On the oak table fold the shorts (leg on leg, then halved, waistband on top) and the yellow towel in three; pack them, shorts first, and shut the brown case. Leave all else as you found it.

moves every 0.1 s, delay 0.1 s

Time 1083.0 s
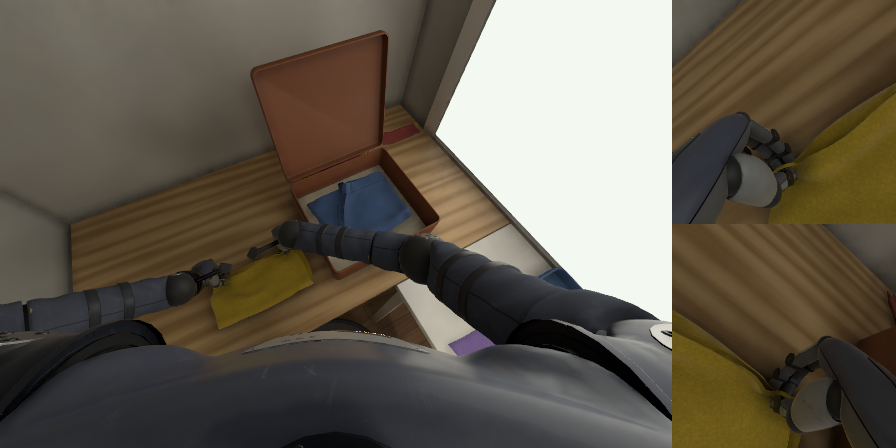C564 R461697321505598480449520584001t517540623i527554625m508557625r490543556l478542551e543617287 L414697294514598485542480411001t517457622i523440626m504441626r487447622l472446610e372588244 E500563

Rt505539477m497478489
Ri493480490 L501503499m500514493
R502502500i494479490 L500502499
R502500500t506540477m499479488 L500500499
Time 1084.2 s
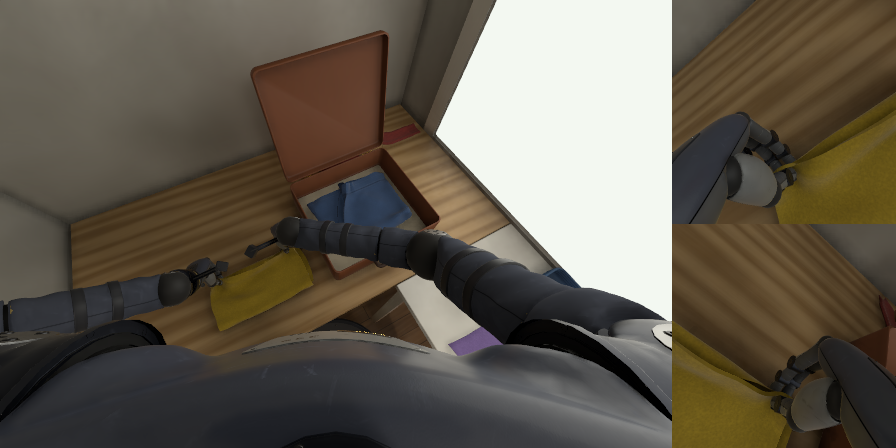C564 R462690320505598480449520584001t515540624i523555626m506556625r490543556l478542551e548616289 L415690293514598484542480411000t516457622i521440626m503443626r488449622l472447610e370583243 E500563

R502489497 L502490497t505465478i498528487
R502490497 L502490497
R502491497m498478487 L501491497
R501493498 L501493497
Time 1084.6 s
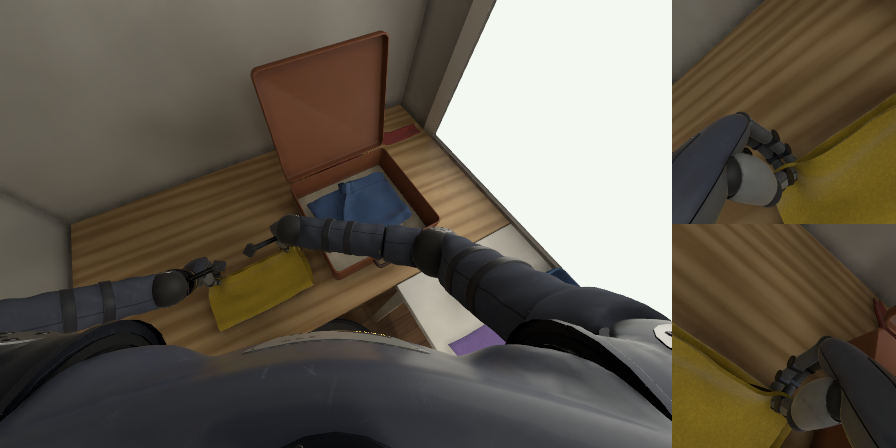C564 R463685319505598480449520584001t515540624i523555626m506556625r490543556l478542551e550616289 L415686292514598484542480411000t518457622i523441626m505443626r488449622l472447610e369580242 E500563

R501495499 L501495498
R500497499499500500500 L501497499
hold
hold
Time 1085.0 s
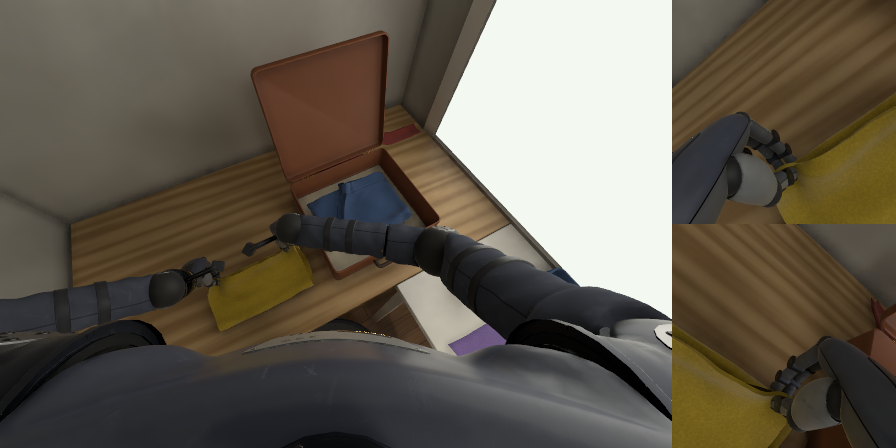C564 R463684318505598479449520584001t515540624i523555626m506556625r490543556l478542551e550615290 L415684291514598484542480412000t518457622i523441626m505443626r488449622l472447610e368579242 E500563

hold
hold
hold
R501500500 L501500500
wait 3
R501499499 L501499499
R502497498501500500500 L501497498
R503494496 L502493497501500501500
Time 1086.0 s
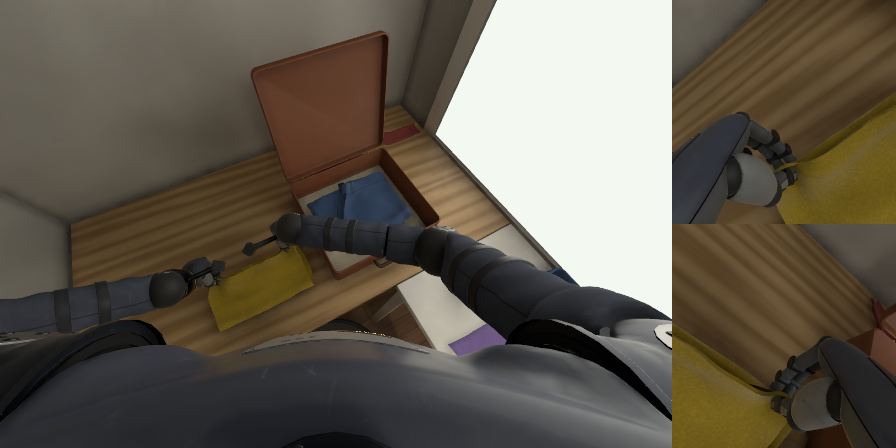C564 R463683318505598480449520584001t515540624i523555626m506556625r490543556l478542551e551615290 L416684291514598484542480412000t518457622i523441626m505443626r488449622l472447610e368579242 E500563

R503491494502501501500 L503490496502501501500
R504489494502501501500 L504488495502501501500
R505487493502501501500 L504487495503501501500
R505486494503501502500 L504486495503501502500
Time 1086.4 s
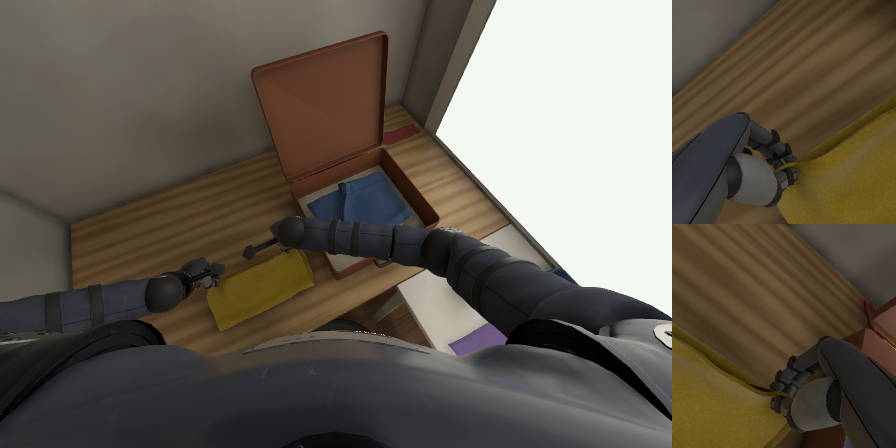C564 R465679315503598482450517585001t515540624i523555626m506556625r490543556l478542551e555616289 L417679289513598488541483410000t518457622i523440626m505443626r488449622l472447610e367577241 E500563

R506486494503501501500e512499502 L505486495503501502500
R506486494502501501500 L505486495
R506486495502500501500 L505486495502500501500
R505486495503500502500 L505486496503500502500
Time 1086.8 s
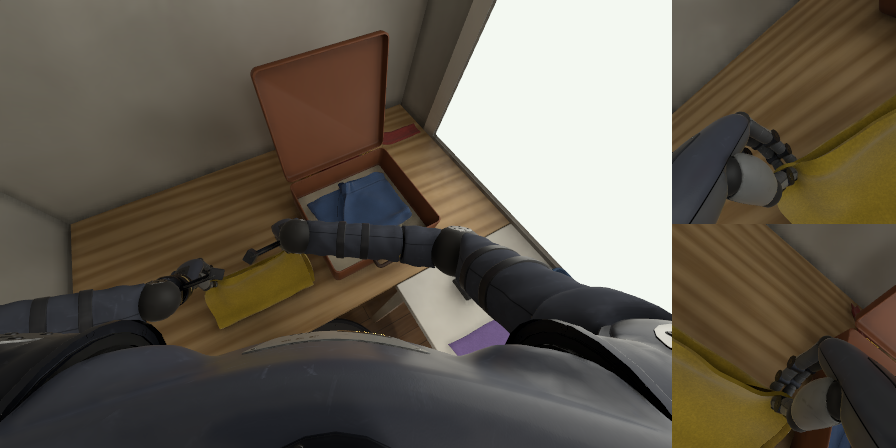C564 R467673313501599486451512586001t515540624i523555626m506556626r490543556l478542551e560616290 L419673287510599491541488410000t518457622i523440626m505443626r488449622l472447610e366574240 E500563

R505486495503500501500 L505486496503501502500
R506486495503500501500 L505486496503501501500
R506486496503500502500 L506486496503500501500
R506487497503500502500 L506486496503500502500
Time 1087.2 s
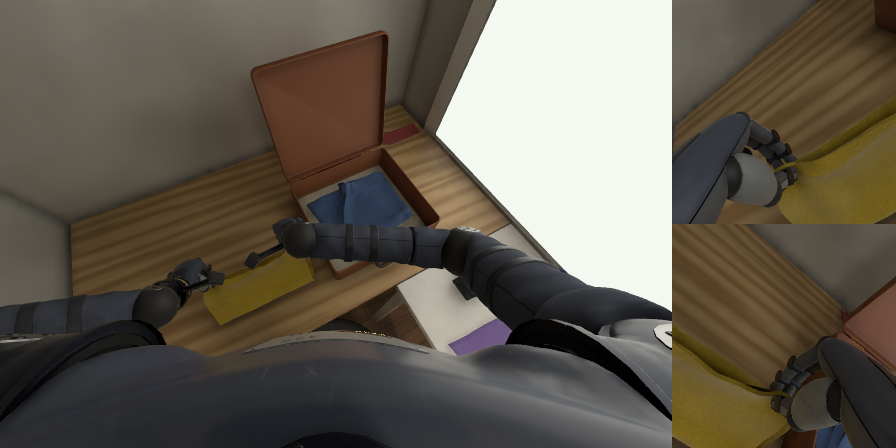C564 R469667311498600491450507587001t515540624i523555626m506556626r490543556l478542551e564616290 L421667286508600496540493409000t518456622i523440626m505443626r488449622l472447610e366572239 E500563

R506486496503500501500 L506486496503500502500
R507486497503500501500 L506486497503500502500
R506486497503500502500e509497502 L507487497503500501500
R506487498e508496503 L506488498503500501500
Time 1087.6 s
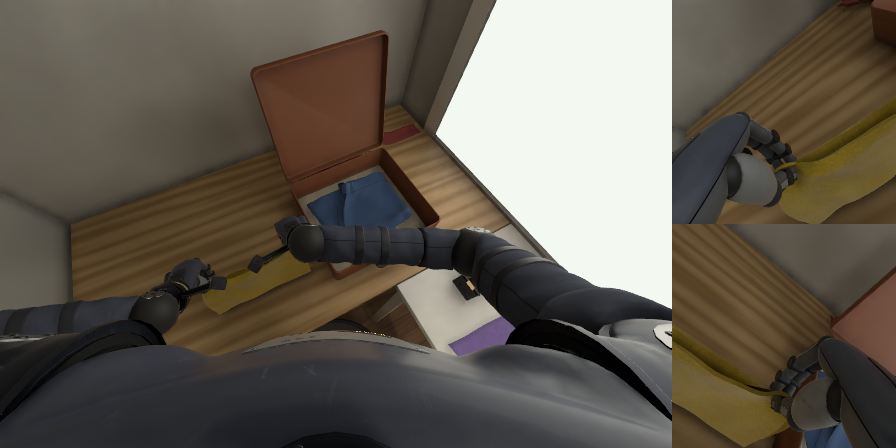C564 R472661310496600496450502587001t515540624i523555626m506556626r490543556l478542551e567615290 L424661285505600500541498409000t518456622i523440626m506442626r488449622l472447610e366571238 E500563

R505489498502500501500e506497502 L505489498502500501500
R503492499502500501500 L504492498502500501500
R502495499 L502496498
hold
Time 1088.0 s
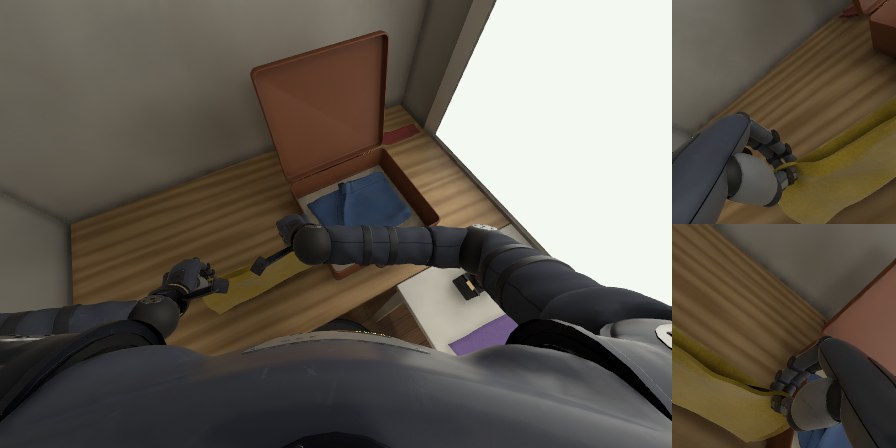C564 R473657310494600498450499587001t515540624i523555626m506556626r490543556l478542551e569615290 L425658284504600503541501409000t518456622i523440626m506442626r488449622l472447610e366571238 E500563

L500499500
hold
hold
hold
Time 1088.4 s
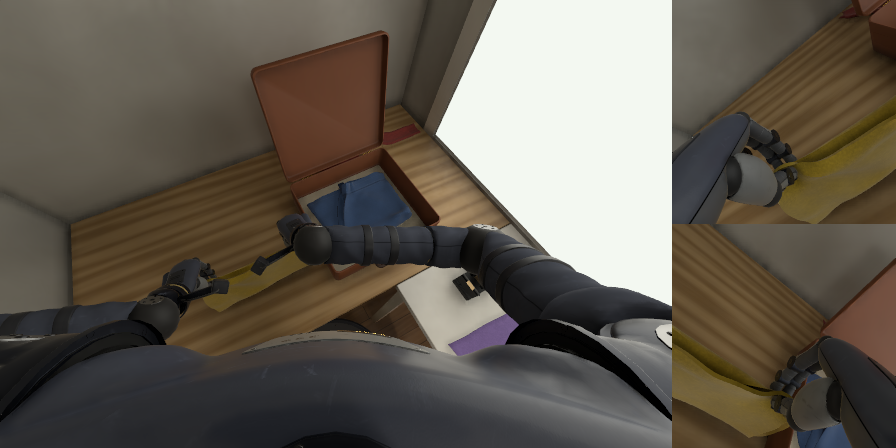C564 R473657310495600498450499587001t515540624i523555626m506556626r490543556l478542551e570614290 L425657284504600503541501409000t518456622i523440626m506442626r488449622l472447610e366571238 E500563

hold
hold
hold
hold
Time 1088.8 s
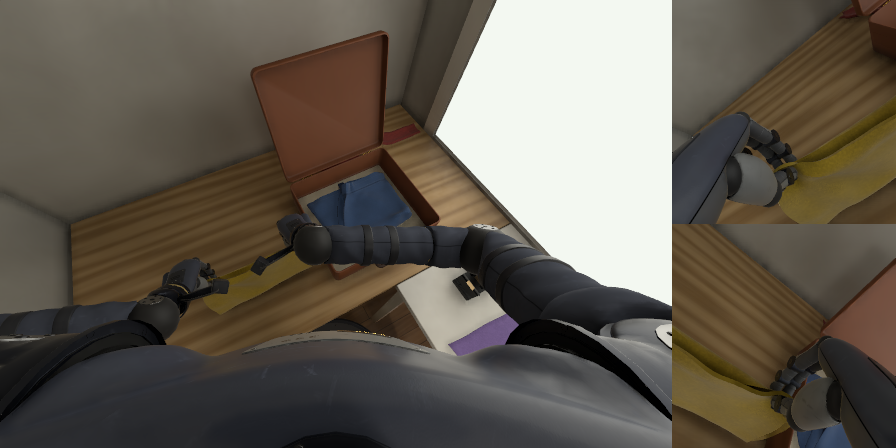C564 R473657310495600498450499587001t515540624i523555626m506556626r490543556l478542551e570614290 L425657284504600503541501409000t518456622i523440626m506442626r488449622l472447610e366571238 E500563

hold
hold
hold
hold
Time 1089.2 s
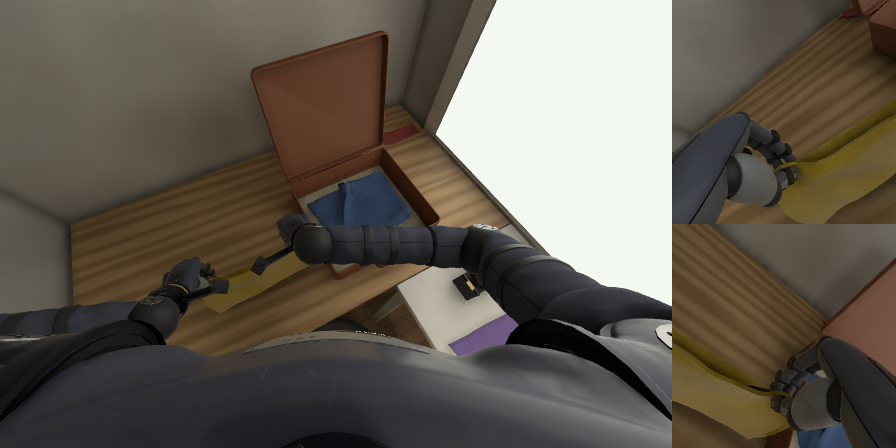C564 R473657310495600498450499587001t515540624i523555626m506556626r490543556l478542551e569614290 L425657284504600503541501409000t518456622i523440626m506442626r488449622l472447610e366571238 E500563

hold
hold
hold
hold
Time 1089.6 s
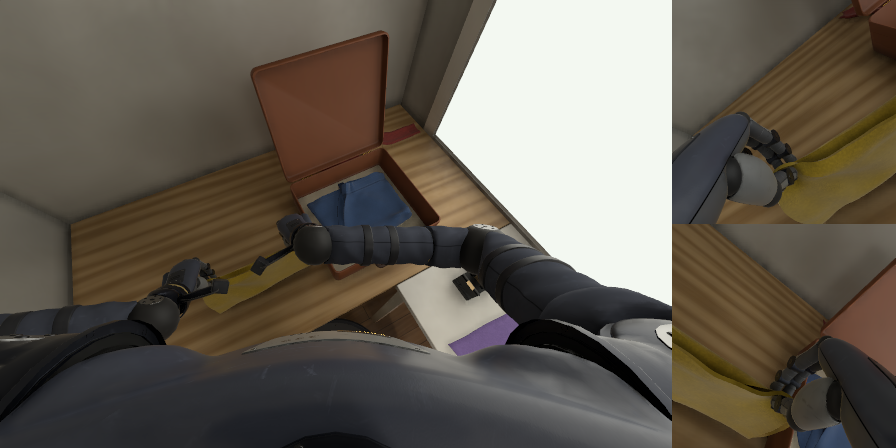C564 R473657310495600498450499587001t515540624i523555626m506556626r490543556l478542551e569614290 L425657284504600503541501409000t518456622i523440626m506442626r488449622l472447610e366571238 E500563

hold
R500499502501500500500 L500499502
R499498504 L499498504
R497496508 L497497508501500501500
